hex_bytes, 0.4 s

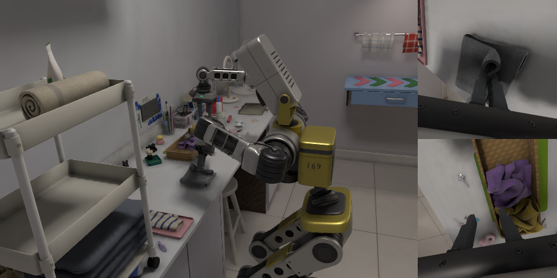R -49 559 1697, 0 100 0, -91 0 42, 40. L -78 696 1389, -23 80 -56, 30 60 74, 7. Base. Camera 1492, -2 37 93, 100 6 0

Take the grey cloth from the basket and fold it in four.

800800800800800800A367FF806800800800800F47800800800
